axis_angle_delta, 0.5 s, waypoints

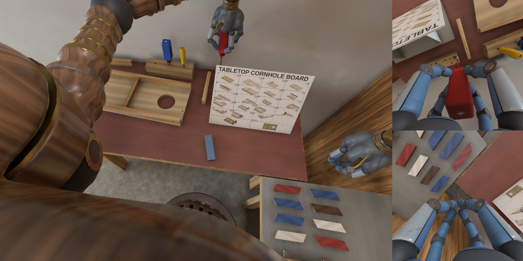R 490 -373 208, -1 0 -100, 97 24 -1, 12, tips 0 -16 179, 16 0 179, 0 16 179, -16 0 179. L 821 208 276, 3 2 -100, -63 78 -1, 48, tips 0 32 178, 28 -4 176, -7 -35 178, -39 4 178. Base. Camera 96 22 876, 40 18 -90, 41 -91 0

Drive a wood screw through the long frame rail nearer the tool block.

right position: 0.0 0.1 0.1; rotation: -0.98 -0.19 0.03 0.2; gripper: 1.2; thumb: 0.0 0.0 0.0; index: 0.0 0.0 0.0; middle: 0.0 0.0 0.0; ring: 0.0 0.0 0.0
left position: -7.4 17.9 -0.3; rotation: 0.00 0.02 1.00 13.0; gripper: 3.3; thumb: 0.3 -2.5 -1.3; index: -3.4 0.1 -2.1; middle: 0.3 3.5 -1.8; ring: 4.2 0.2 -2.6
base: 0.0 0.0 0.0
